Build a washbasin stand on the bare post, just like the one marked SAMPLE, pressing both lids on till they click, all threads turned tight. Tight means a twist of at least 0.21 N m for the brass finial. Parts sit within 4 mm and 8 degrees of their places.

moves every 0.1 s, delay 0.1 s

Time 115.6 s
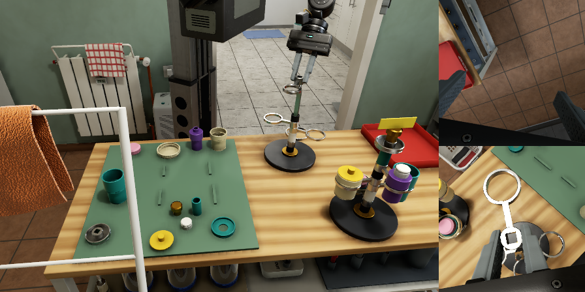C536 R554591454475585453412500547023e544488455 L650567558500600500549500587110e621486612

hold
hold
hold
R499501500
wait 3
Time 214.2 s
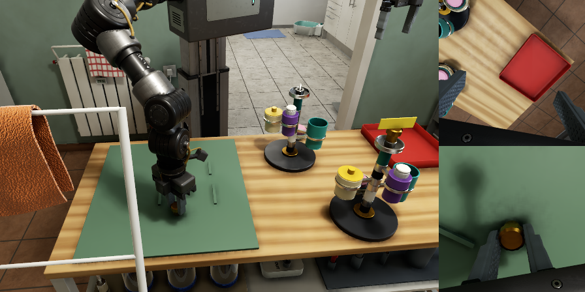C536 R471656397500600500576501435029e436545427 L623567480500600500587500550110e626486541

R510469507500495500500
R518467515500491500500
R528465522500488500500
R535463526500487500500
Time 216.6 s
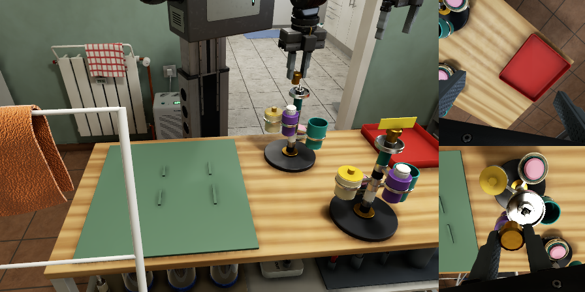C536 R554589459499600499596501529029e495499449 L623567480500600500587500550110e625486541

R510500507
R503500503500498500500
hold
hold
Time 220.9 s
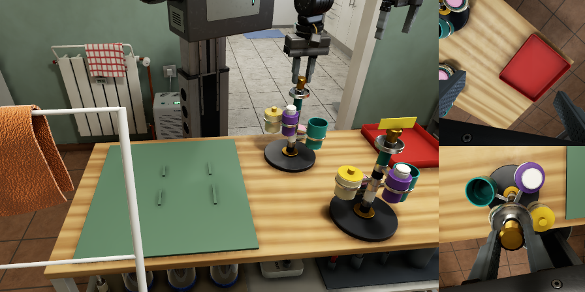C536 R558595461500600500400500493029e500506449 L623567480500600500587500550110e626486541

R500501499500561500500e501501500
R500501499500562500500e501497502
R500501499500562500500e500501500
R500501499500561500500e500503499
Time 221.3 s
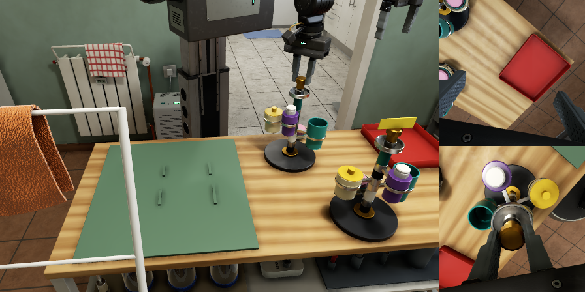C536 R558595461500600500426500567029e501506450 L623567480500600500587500550110e626486541

R500501499500562500500e500502499
R500501500500562500500e500501499
R500501500500562500500e500499500
R500501500500560500500
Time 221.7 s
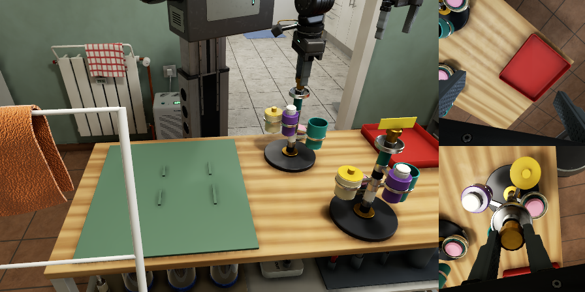C536 R558595461500600500498500600029e501506449 L623567480500600500587500550110e626486541

R500501500500550500500e499506497
R500501500500537500500
R500501500500521500500
hold
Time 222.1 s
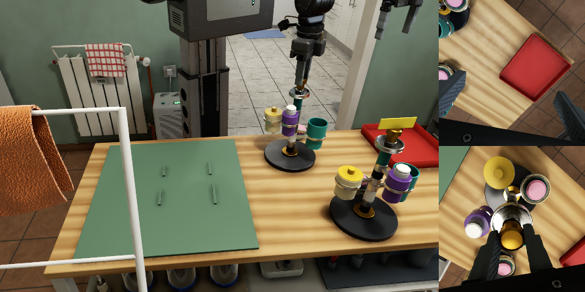C536 R558595461500600500561500579029e501507449 L623567480500600500587500550110e626486541

R500501500500502500500
hold
hold
R500501500500500500512
hold
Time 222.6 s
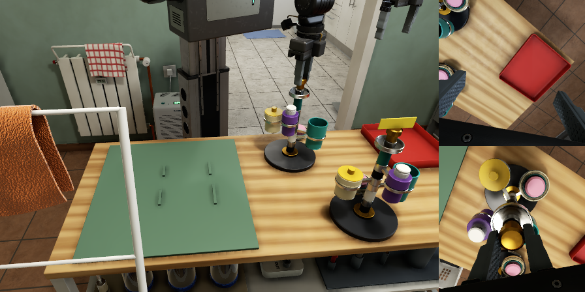C536 R558595461500600500567500574029e501508448 L623567480500600500587500550110e626486541

hold
hold
R499500500500491500500
R499500500500477500500
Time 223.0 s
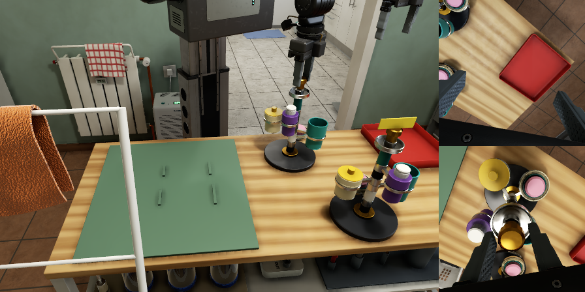C536 R558595461500600500568500574041e501508448 L623567480500600500587500550110e626486541

R500500500500461500500e499490504
R500500500500450500500
R500499500500443500500
R500499501500441500500e500486507
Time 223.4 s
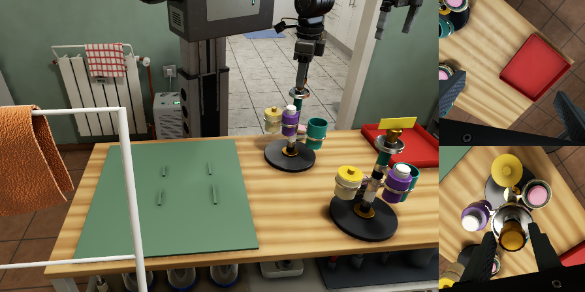C536 R558595461500600500530500595041e501506450 L623567480500600500587500550110e626486541

R500499500500441500500
R499500500500442500500
R500500500500441500500e501486509
R500500500500441500500
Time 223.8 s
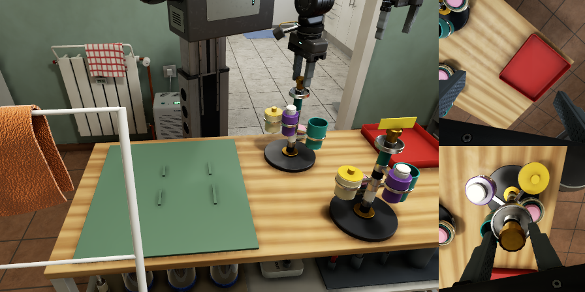C536 R558595461500600500454500589041e501501452 L623567480500600500587500550110e626486541

R500499500500441500500
R500500500500441500500
R500500500500441500500e502487511
R499500500500441500500
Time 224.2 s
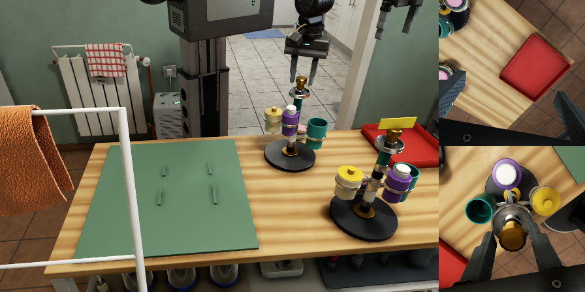C536 R558595461500600500405500530041e502496456 L623567480500600500587500550110e626486541

R500499500500441500500
R500499500500441500500e501495504
R500500500500441500500
R500500500500441500500e499500499
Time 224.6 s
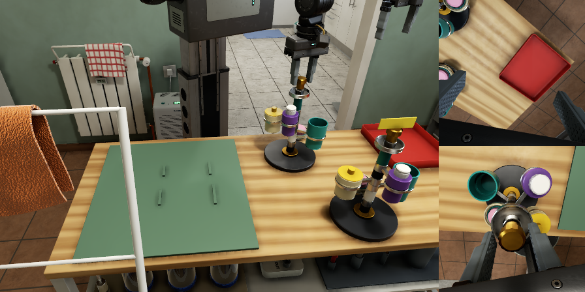C536 R558595461500600499411499454041e503492460 L623567480500600500587500550110e625486541

R500500500500442500500e498502497
R500500500501441500500
R500500500501440500500e499500499
R499500500500440500500e500499500
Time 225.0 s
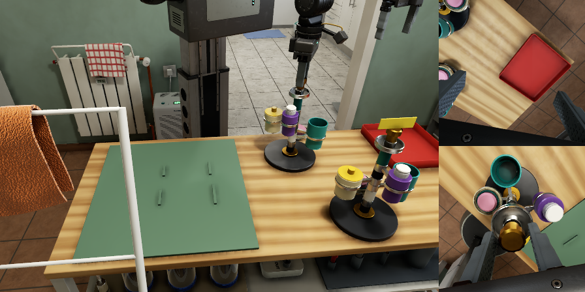C536 R558595461500600500468500405041e503492460 L623567480500600500587500550110e626486541

R500500500500441499500e498502497
R500500500500442500500
R500500500500441500500e500501500
R500499500500440500500e500500499
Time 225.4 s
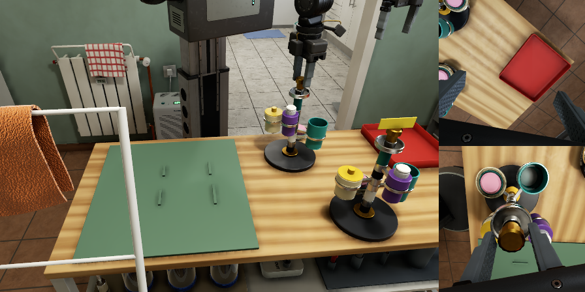C536 R558595461500600500545500411041e503492460 L623567480500600500587500550110e626486541

R500500501500446500500e499503496
R499500500500457500500
R499500500500472500500
R500500500500486500500
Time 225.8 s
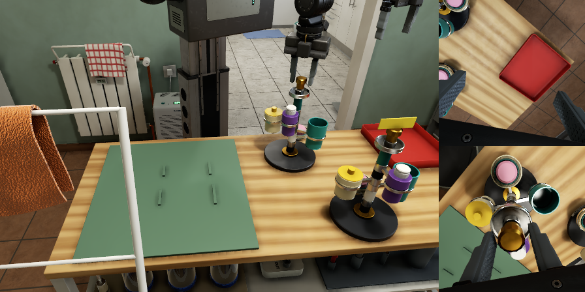C536 R558595461500600500592500461041e503492459 L623567480500600500587500550110e626486541

hold
hold
R500500500500501500460
hold
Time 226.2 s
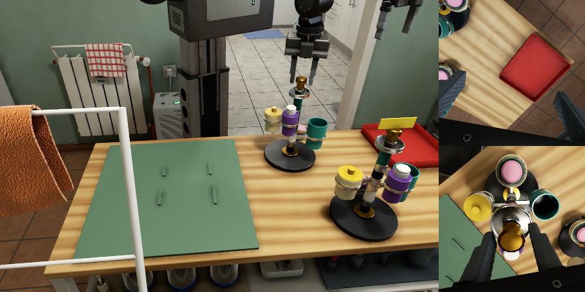C536 R558595461500600500596500473041e503492460 L623567480500600500587500550110e626486541

hold
hold
hold
hold
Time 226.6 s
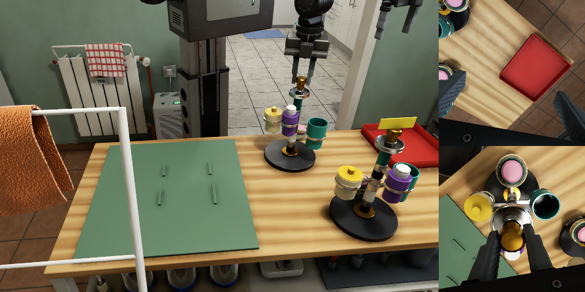C536 R558595461500600500596500472029e503492460 L622567480500600500587500550110e626486541

R500499500500508500500
R500499500500522500500
R500499500500538500500
R500499500500550500500
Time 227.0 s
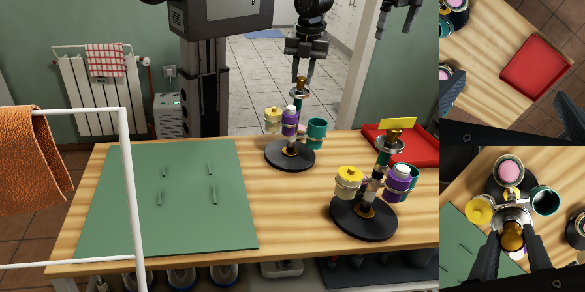C536 R558595461500600500592500462029e503492459 L623567480500600500587500550110e626486541

R500499500500556500500
R500499500500559500500
R500499500500559500500
R500499500500559500500e498511492
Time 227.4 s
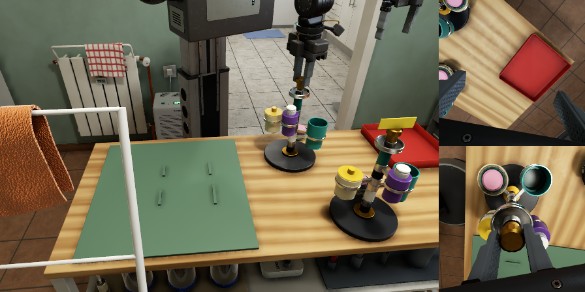C536 R558595461500600500537500407029e502497455 L623567480500600500587500550110e626486541

R500499500500558500500
R500499500500559500500
R500499500500559500500
R500499500500559500500
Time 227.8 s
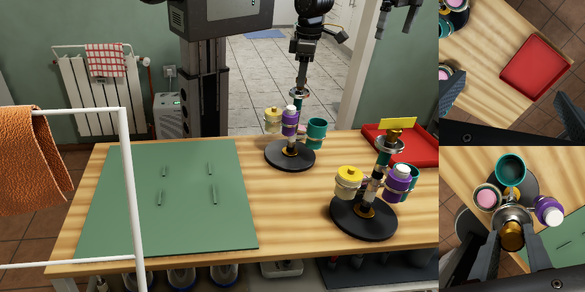C536 R558595461500600500461500408029e501502452 L623567480500600500587500550110e626486541

R500499500500559500500e500510495
R500499500499559500500
R500499500499559500500e500501500
R500499500500558500500e500500500
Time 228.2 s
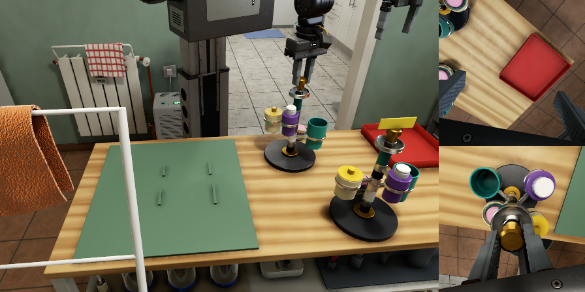C536 R558595461500600500407500462029e501506449 L623567480500600500587500550110e626486541

R500499500500559500500e502496503
R500499500500559500500
R500499500500559500500e501497502
R500499500500558500500
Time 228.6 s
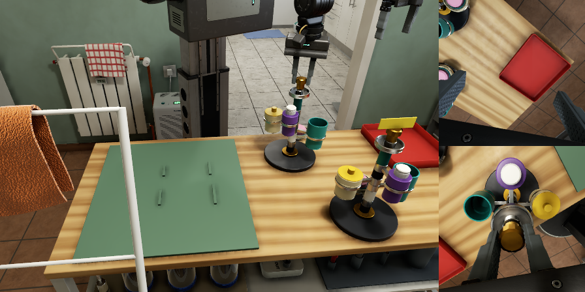C536 R558595461500600500404500529029e501506449 L623567480500600500587500550110e626486541

R500499500500558500500e501499501
R500499500500559500500e501499501
R500499500500559500500e501497502
R500499500500559500500e501498502
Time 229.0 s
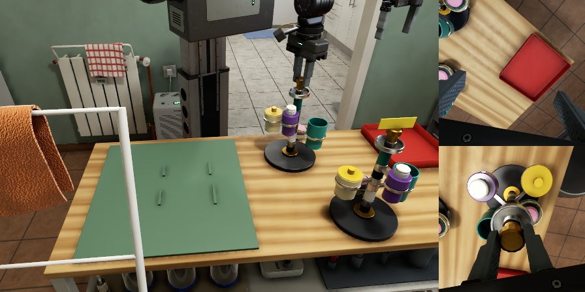C536 R558596461500600500461500592029e501506449 L623567480500600500587500550110e626486541

R500499500500559500500
R500499500500559500500e500502499
R500499500500553500500e500499500
R500499500500542500500
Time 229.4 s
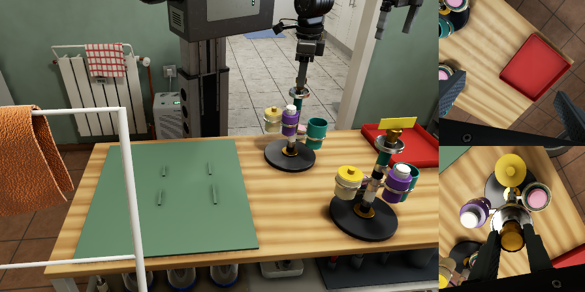C536 R558596461500600500537500593029e501507449 L623567480500600500587500550110e626486541

R500499500500528500500
R500499500500514500500
hold
hold
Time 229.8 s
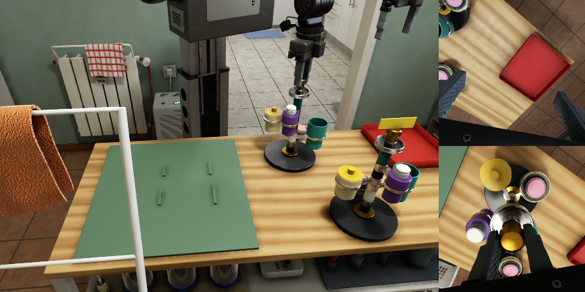C536 R558596461500600500565500576029e501508449 L623567480500600500587500550110e626486541

hold
R500499500500500500512
hold
hold
hold
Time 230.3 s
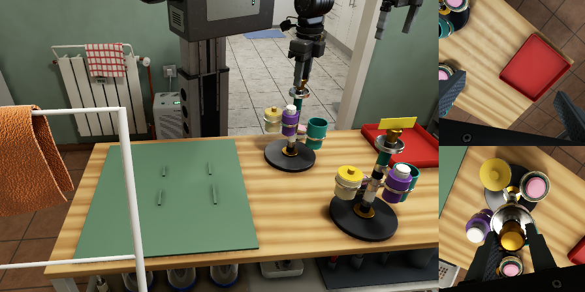C536 R558595461500600500565500576040e501508449 L623567480500600500587500550110e626486541

R500500500
hold
R500500500500492500500
R500500500500477500500
R500500500500461500500e501490505
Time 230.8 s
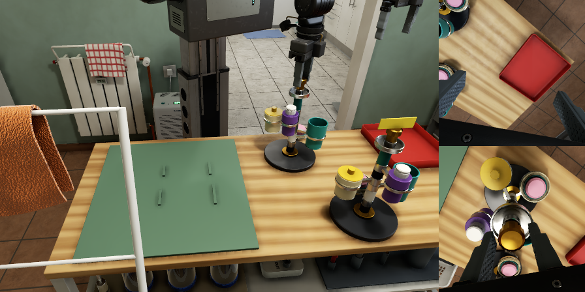C536 R558595461500600500563500577041e501508449 L623567480500600500587500550110e626486541

R499500500500450500500
R499500501500444500500
R499500501500441500500e501486508
R500500500500441500500
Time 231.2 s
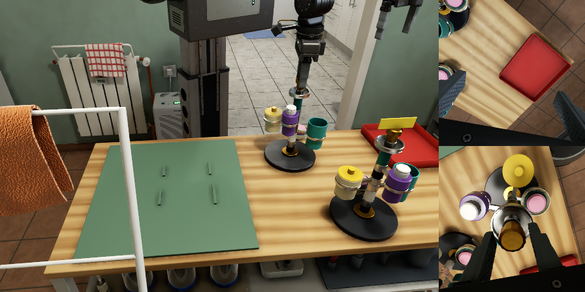C536 R558595461500600500499500600041e501504450 L623567480500600500587500550110e626486541

R500499500500441500500
R500499500500441500500e502487510
R500499500500441500500
R500500500500442500500
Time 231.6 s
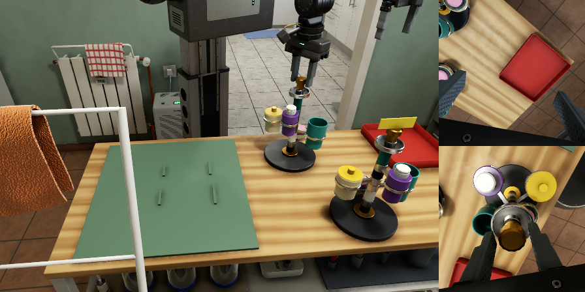C536 R558595461500600500429500570041e502499454 L623567480500600500587500550110e626486541

R500500500500441500500e502487510
R499500500500441500500
R500499500500441500500
R500500500500442500500e501495505
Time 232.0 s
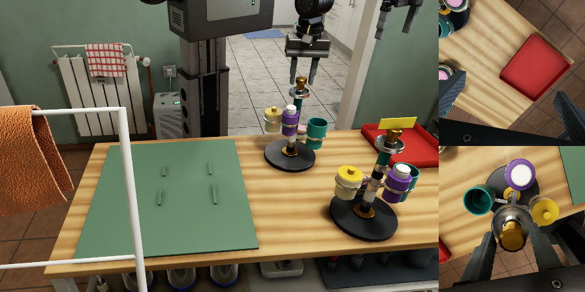C536 R558596461500600500400500499041e503494458 L623567480500600500587500550110e626486541

R500500500500442500500e500498501
R499500500500440500500e499500499
R500500500500441500500
R500500500500441500500e499499500
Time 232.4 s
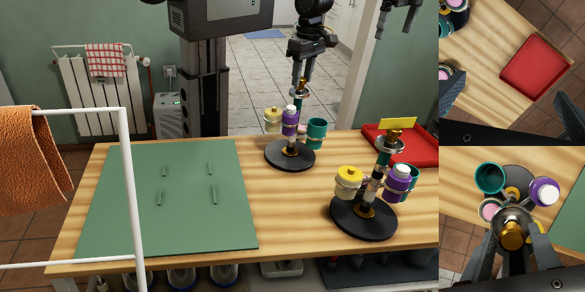C536 R558595461500600500430500429041e503492459 L623567480500600500587500550110e626486541

R500500501500441500500
R500499500500441500500e498500498
R499500500500441500500e498502497
R500500500501442500500
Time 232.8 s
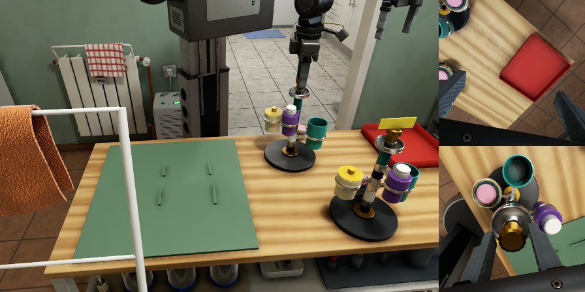C536 R558595461500600499500499400041e503492460 L623567480500600500587500550110e626486541

R499500500501441500500e499501499
R500499500500441500500e499499500
R500500500500441500500e499502498
R500500500500446500500
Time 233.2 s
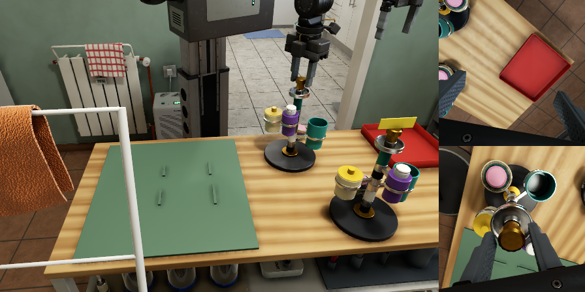C536 R558595461500600500570500429041e503492459 L623567480500600500587500550110e626486541

R500500500500457500500e501499501
R500499500500472500500
R500500501500486500500
hold
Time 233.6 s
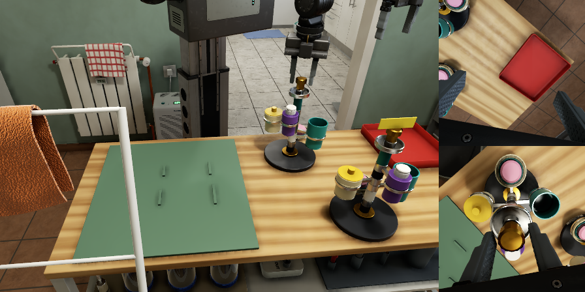C536 R558595461500600500596500472041e503492460 L623567480500600500587500550110e626486541

hold
R500500500500501500460
hold
hold
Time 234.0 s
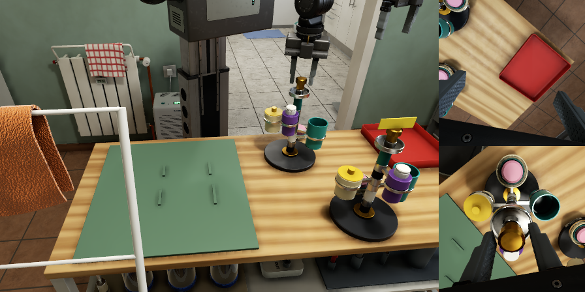C536 R558596461500600500596500474041e503492460 L623567480500600500587500550110e626486541

hold
hold
hold
R500499500500508500500
R500500500500522500500
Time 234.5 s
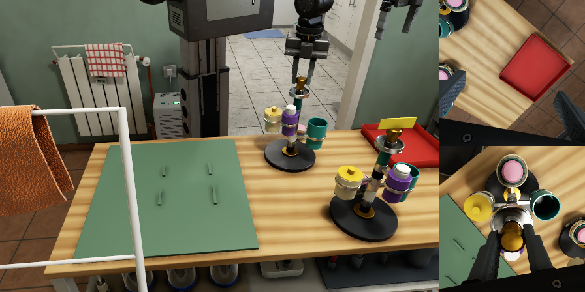C536 R558596461500600500596500473029e503492460 L623567480500600500587500550110e626486541

R500500500500538500500
R500500500500550500500
R500500500500556500500
R500500500500558500500
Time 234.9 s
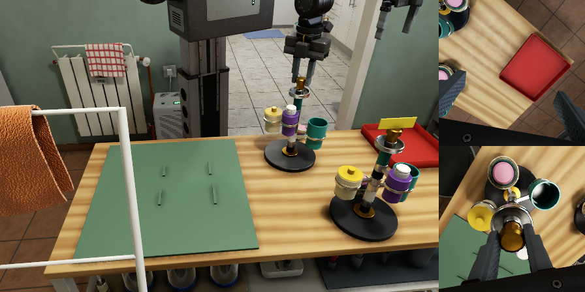C536 R558596461500600500576500436029e502494457 L623567480500600500587500550110e626486541

R500500500500559500500
R500500500500559500500
R500500500500559500500
R500500500500559500500
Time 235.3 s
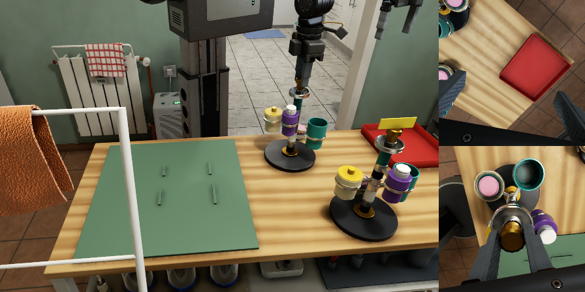C536 R558596461500600500510500401029e501500453 L623567480500600500587500550110e626486541

R500500500500559500500
R500499500500559500500e499511494
R500499500500559500500
R500499500499559500500e500505498
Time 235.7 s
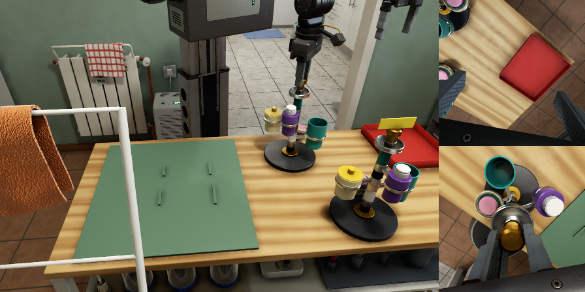C536 R558596461500600500437500422029e501505450 L623567480500600500587500550110e626486541

R500499500499559500500e500501500
R500500500500559500500
R500500500500559500500e501498501
R500500500500559500500
